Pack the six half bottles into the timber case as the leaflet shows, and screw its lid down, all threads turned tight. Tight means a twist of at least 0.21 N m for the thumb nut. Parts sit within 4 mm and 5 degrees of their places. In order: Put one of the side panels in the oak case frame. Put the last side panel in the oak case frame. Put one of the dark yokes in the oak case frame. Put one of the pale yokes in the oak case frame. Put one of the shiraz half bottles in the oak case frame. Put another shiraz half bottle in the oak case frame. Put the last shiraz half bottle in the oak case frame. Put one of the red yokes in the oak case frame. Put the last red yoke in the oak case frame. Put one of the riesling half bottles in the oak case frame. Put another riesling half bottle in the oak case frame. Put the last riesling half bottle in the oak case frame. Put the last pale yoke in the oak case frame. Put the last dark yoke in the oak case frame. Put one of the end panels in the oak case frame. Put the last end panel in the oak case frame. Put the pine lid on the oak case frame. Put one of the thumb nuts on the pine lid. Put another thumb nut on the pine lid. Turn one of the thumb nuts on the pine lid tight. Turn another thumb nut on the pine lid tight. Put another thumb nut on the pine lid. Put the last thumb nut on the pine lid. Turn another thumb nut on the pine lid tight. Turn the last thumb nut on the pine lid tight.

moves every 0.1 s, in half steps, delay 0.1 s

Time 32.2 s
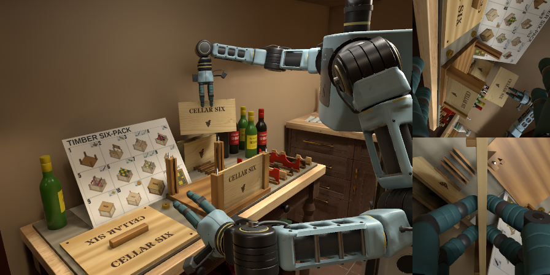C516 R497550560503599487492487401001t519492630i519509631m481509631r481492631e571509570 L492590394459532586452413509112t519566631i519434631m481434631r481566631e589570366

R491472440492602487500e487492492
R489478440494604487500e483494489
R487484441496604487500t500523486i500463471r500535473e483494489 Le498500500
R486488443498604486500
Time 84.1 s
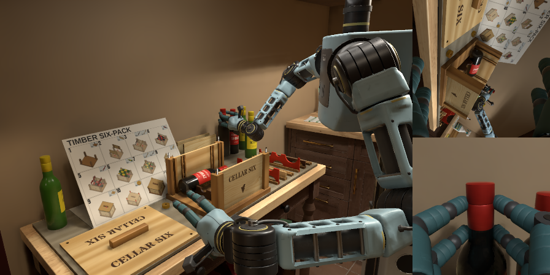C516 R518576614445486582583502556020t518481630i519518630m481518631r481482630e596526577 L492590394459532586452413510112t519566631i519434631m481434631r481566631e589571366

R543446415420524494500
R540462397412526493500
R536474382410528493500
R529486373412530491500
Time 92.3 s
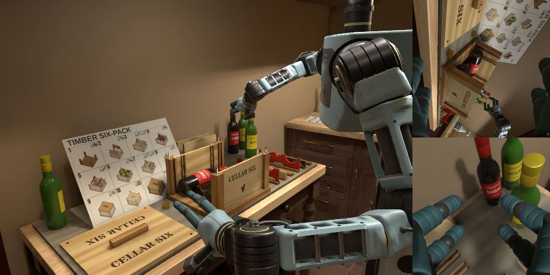C516 R535568591482550584598518510039t518473631i519527631m481527631r481473631e608516579 L492590394459532586452413509112t519566631i519434631m481434631r481566631e588571366

R473476589594528482500
R472482569580528482500e425580475
R478488551563526485500e460602468
R493506545546522487500e483602467
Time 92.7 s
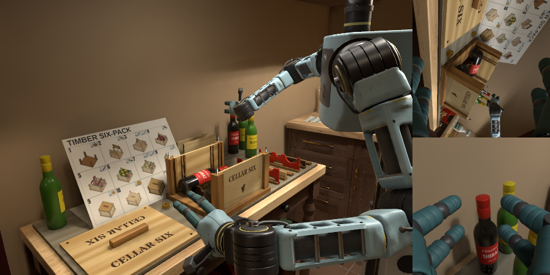C516 R531563606496505600600506503039t518473631i519527631m481527631r481473631e594523578 L492590394459532586452413510112t519566631i519434631m481434631r481566631e588571366

R505524549534518489500
R509536550
R507542548
R505534533504502499500
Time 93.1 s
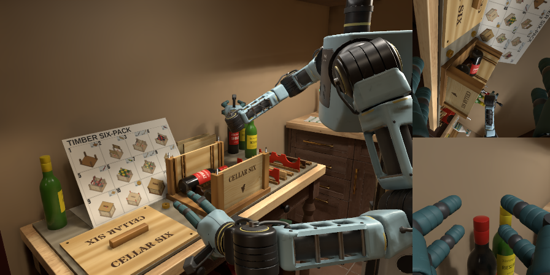C516 R530564614506483598600500494039t518473631i519527631m481527631r481473631e591536573 L492590394459532586452413509112t519566631i519434631m481434631r481566631e589571366

R503522519
hold
hold
hold
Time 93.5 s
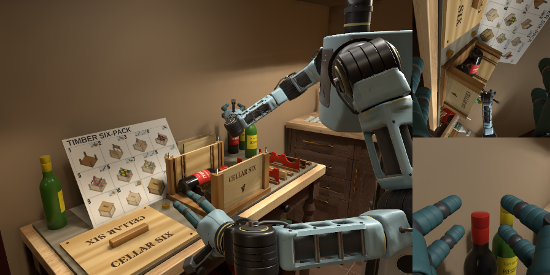C516 R530569618507481598600500493039t518473631i519527631m481527631r481473631e590538572 L492590394459532586452413509112t519566631i519434631m481434631r481566631e589571366

hold
R502516514
R502532531
R503548547502498502500
R504556555
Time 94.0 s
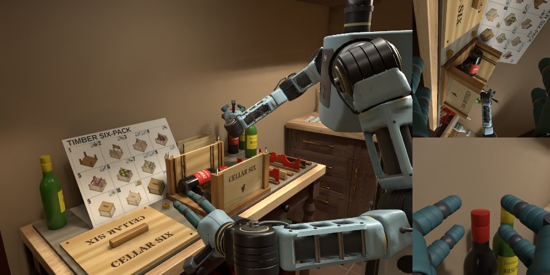C516 R530571620507481598600500493039t518473631i519527631m481527631r481473631e590539571 L492590394459532586452413509112t519566631i519434631m481434631r481566631e589571366

R506554553
R507548548
R505532531498500500500
hold
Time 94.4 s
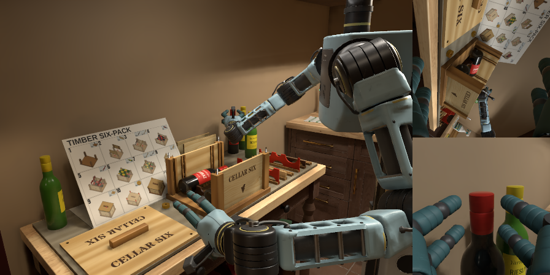C516 R530579628507480598600501493039t518473631i519527631m481527631r481473631e587543569 L492590394459532586452413510112t519566631i519434631m481434631r481566631e589571366

hold
hold
hold
hold
Rt500511500i500489500m500488500r500512500
